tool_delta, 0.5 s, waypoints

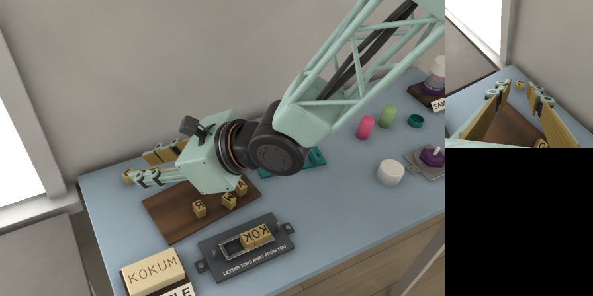R -134 629 532, -70 63 35, 39 -7 92, 42. Camera 717, 2 73 68, 100 -3 0

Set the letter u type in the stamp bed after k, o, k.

R534510550484501523500
